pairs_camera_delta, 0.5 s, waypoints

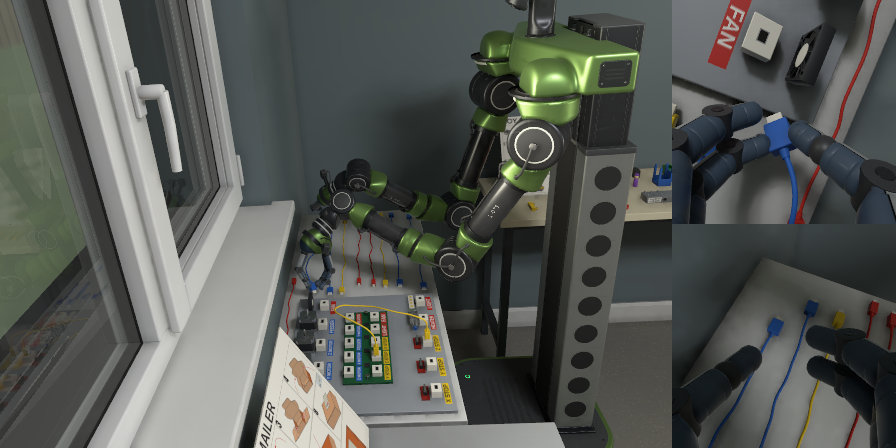R -32 -60 1837, -15 26 95, 90 -37 24, 30, tips 0 -24 146, 12 23 147, -12 23 146. L -65 165 1557, -9 99 12, -95 -5 -31, 13, tips 0 12 145, 12 -23 146, -12 -15 145. Base. Camera 877, -8 -90 -44

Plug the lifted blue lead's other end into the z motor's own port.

R: position x=-26 y=+61 z=+30 rotation rx=+10.8 ry=+2.9 rz=-6.3 thumb thumb_x=+0 thumb_y=+0 thumb_z=+0 index index_x=+0 index_y=+1 index_z=+0 middle middle_x=+0 middle_y=+0 middle_z=+0 | L: position x=+25 y=-34 z=-17 rotation rx=+18.6 ry=-31.9 rz=+4.7 grip=-13 thumb thumb_x=+0 thumb_y=-18 thumb_z=-8 index index_x=+0 index_y=+0 index_z=+0 middle middle_x=+0 middle_y=+23 middle_z=-11 | base forward=+0 left=+0 turn_left=+0.0
